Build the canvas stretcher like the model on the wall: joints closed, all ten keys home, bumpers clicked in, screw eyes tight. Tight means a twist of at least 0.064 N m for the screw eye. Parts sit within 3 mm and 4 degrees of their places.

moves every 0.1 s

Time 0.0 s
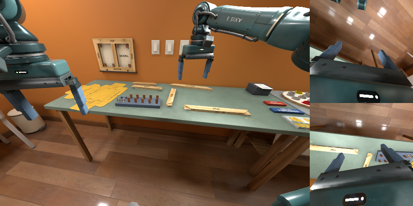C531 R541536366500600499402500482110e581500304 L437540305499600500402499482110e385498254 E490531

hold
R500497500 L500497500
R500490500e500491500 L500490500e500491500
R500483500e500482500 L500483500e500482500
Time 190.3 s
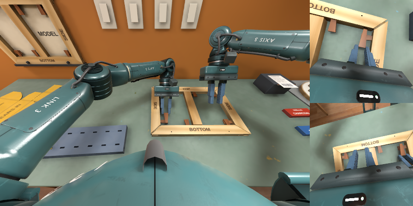C547 R555571318501580440400500498022e605518296 L511599329499578438400499501020e457543314 E500547

L500507494500500500509
L500503493
L500502491
L500502491
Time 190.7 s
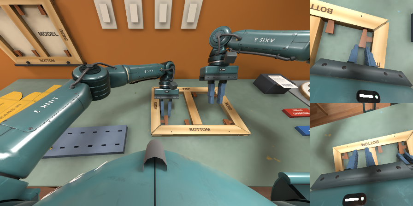C547 R555571318501580440400500498022e605518296 L511601327499579438400499501020e455543315 E500547

hold
L500502497
hold
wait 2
L500501496
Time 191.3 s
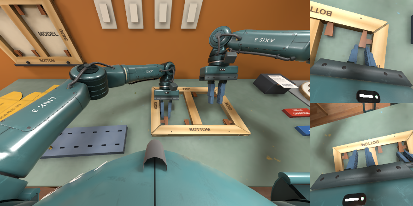C547 R555571318501580440400500498022e605518296 L511601325499579438400499501020e454543315 E500547

L500500493
L500500493
L500500495
hold
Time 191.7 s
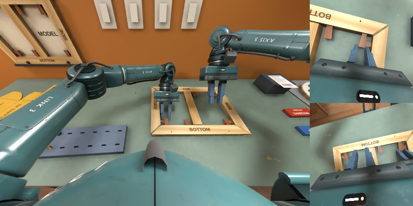C547 R555571318501580440400500498022e605518296 L511601323499579438400499501020e452543315 E500547

hold
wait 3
L500500500500500500490
L500500500500500500510
hold
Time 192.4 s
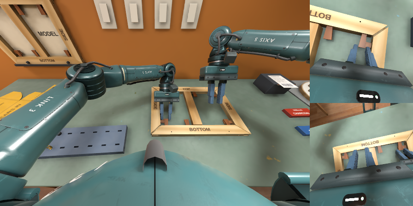C547 R555571318501580440400500498022e605518296 L511601323499578438400499501024e452543315 E500547

hold
hold
hold
L500500500500500500491
hold
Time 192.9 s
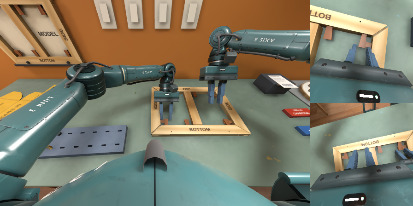C547 R555571318501580440400500498022e605518296 L511601323499578438400499501025e452543315 E500547

hold
hold
L500490500
L500478500
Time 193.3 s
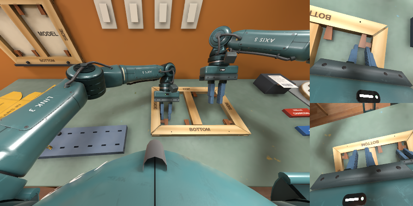C547 R555571318501580440400500498022e605518296 L511599323499578438400499501021e451543315 E500547

L500468501
L500467500501498500500
L501474497505487501500e480477502
L503484494510476502540
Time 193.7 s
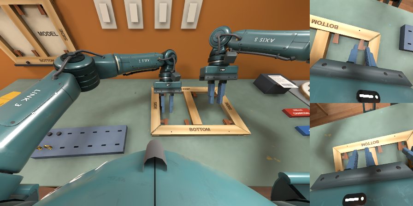C547 R555571318501580440400500498022e605519296 L511588323500579439400499498021e447535316 E500547

L503494493512469503540
L503500493512467504540
L502504493512466505540
L501505493512466507540
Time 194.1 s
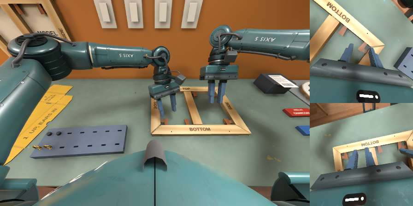C547 R555570318501580440400500498022e605518296 L512586320519589459411498455047e432525314 E500547

L501505492510466509540
L500505492509466510540e502465492
L499506492508467511540
L498505491507467512500
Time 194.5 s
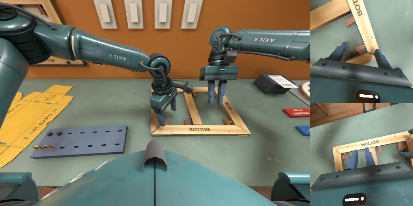C547 R555571318501580440400500498022e605518296 L512589316520597487448499415088e432512311 E500547

L497505490505466513500
L497505491504467514500
L497504492502473512500
L497503493501479509500
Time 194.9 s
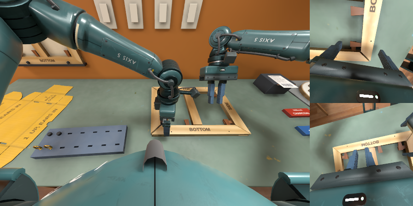C547 R555571318501580440400500498022e605518296 L511591312505600499490500400110e443502307 E500547

L498501496500488505500
hold
hold
hold
hold
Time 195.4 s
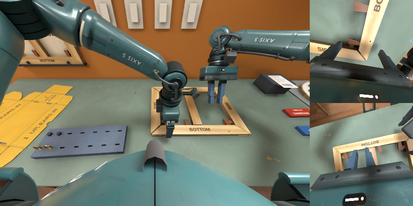C547 R555571318501580440400500498022e605518296 L511591311500600500501500400110e446500306 E500547

L500508502500500501500
L500516504500500502500
L500519503501500502500
L500517502501500501500
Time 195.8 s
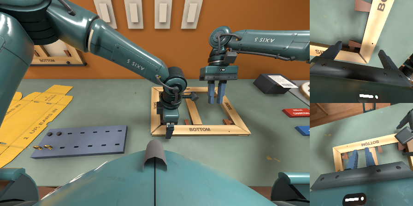C547 R555571318501580440400500498022e605518296 L511595312498600500501500400110e448503308 E500547

L500516501
L500514500e506505502
L500509500e505502500
hold
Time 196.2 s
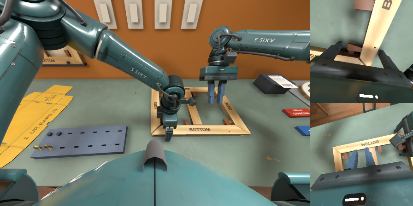C547 R555571318501580440400500498022e605518296 L511602313498600500501500400110e451505308 E500547

L500500500
hold
hold
hold
L500500500500500500463
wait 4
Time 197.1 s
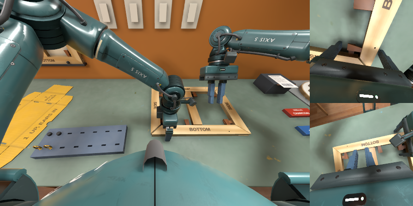C547 R555571318501580440400500498022e605518296 L511601313498600500501500400110e451505308 E500547

hold
hold
hold
hold
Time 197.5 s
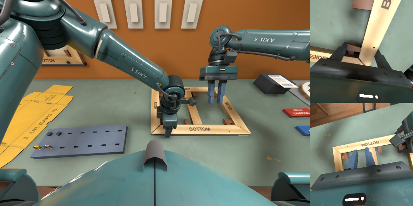C547 R555571318501580440400500498022e605518296 L511601313498600500501500400079e451505308 E500547

hold
hold
hold
hold
L500500500500500500507
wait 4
L500500500500500500514
hold
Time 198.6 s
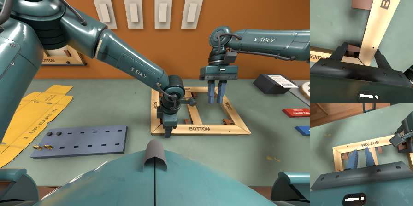C547 R555571318501580440400500498022e605518296 L511601313498600501501501400085e451505308 E500547

hold
hold
L500495500
L500486501
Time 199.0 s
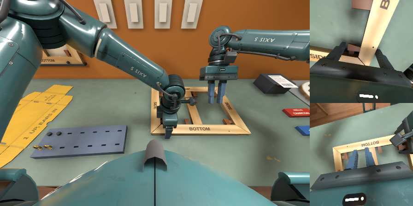C547 R555571318501580440400500498022e605518296 L511600313498600501501501400090e450505308 E500547

R498495499501501500478 L496478505
R495487498502504499500 L490475512502500500500
R486487494505511497500 L481479524504500500460
R475496489509520494500 L471488537506500500460
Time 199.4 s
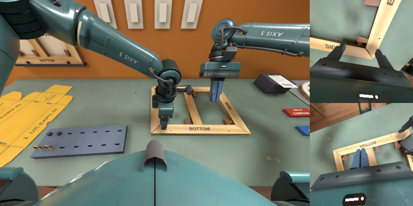C547 R551567316497583444400503509000e606516295 L505591320498600504500504400084e444500307 E500547

R467506485511527491500e504488492 L464495546507500500460
R465511484511530489500e499486495 L463497550508500500460
R465512484509531487500e494485499 L470496553509500500460
R466513484507532486500e487484504 L481496558509501499460
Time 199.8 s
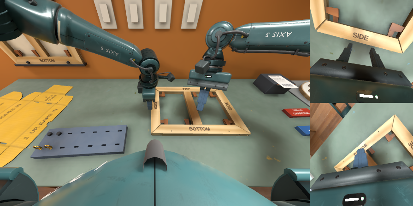C547 R537571310492591459415515550000e606511293 L492589341499599516500516401048e432501306 E500547

R466512483505532485500e480481507 L495496561510501499460
R466512482504532485500e473480510 L507496561510500499460
R467512481502533484500e467480512 L519495558510500500465
R467512481499534484500e461481513 L527495556510500500500
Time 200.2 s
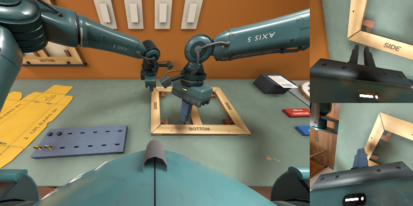C547 R523577302497594466452529583000e595503297 L495587366499596529500529404012e437507309 E500547

R467513481497534485500e459485513 L533496552509501499500
R468514481495533486500e459490512 L534496547508501499500
R474517484495527489500 L531497539507500499500
R484522490496517493500 L525498528506500499500
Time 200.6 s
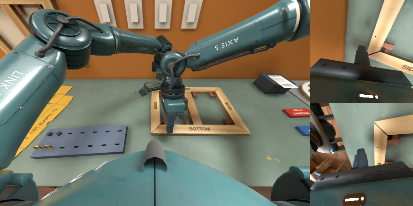C547 R511583295500592460496539592000e578498302 L507586384500592538500538408000e454517312 E500547

R493519496498508497500 L517498516
R498510499 L509499506
hold
hold
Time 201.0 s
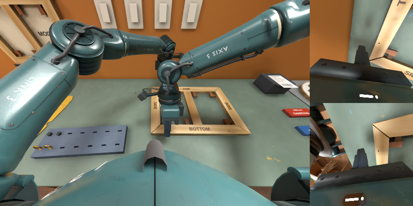C547 R510587294500591459500541591000e575500304 L510585387501592540500540408000e459521312 E500547

hold
hold
B500499500
B500494500
B500487500
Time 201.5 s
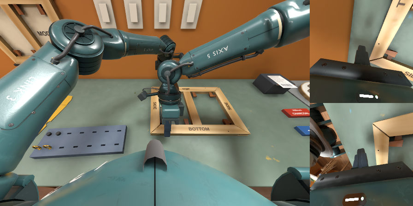C547 R510587294500591459500541591000e575500304 L510585387501592540500540408000e459521312 E500547

B500480499
B500474499
R500500500 B500469499
B500466500
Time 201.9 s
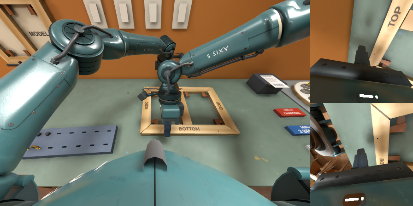C547 R510587294500591460500540591000e575500304 L510585387501592540500540408000e459520312 E500547

B500465500
B500465499
B500466499
B500468499
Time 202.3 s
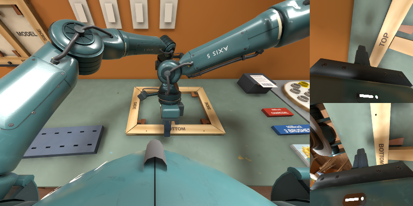C547 R510587294500591460500540591000e573500304 L510585387501592540500540408000e457521312 E500547

B500473500
B500478499
B500484500
B500491500
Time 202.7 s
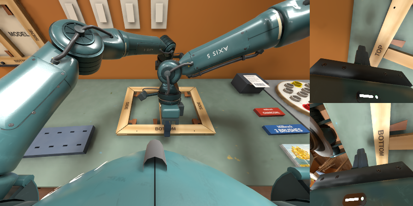C547 R510587294500591459500541591000e574500304 L510585387501592540500540408000e458521312 E500547

hold
hold
R500505500 L500505500 B500500500
R501510500 L500510500
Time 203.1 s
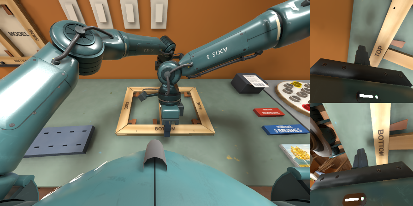C547 R510588294500591460500540591000e575500304 L510587387501592540500540408000e459521312 E500547

R501512500 L500512500
R500511500 L499511500
R500507500
L500503500
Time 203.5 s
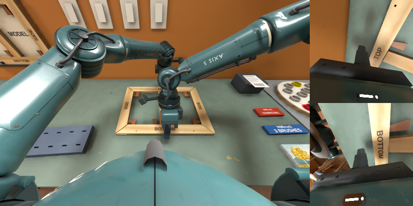C547 R510592294500591459500541591000e574503305 L510590387501592540500540408000e459523313 E500547

R500500500
hold
hold
R499509501 L498508498500499501500
R498517503499500499500 L496517496501499502500e495508502
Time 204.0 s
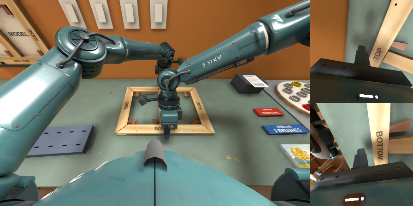C547 R510593294500591460500540591000e574503306 L509591387500592540500540408000e459523313 E500547

R498521504 L495521495501499502500e494510503
R499518505 L495517495501499501500
R500511506 L497510493501499501500
R500504508 L499504492
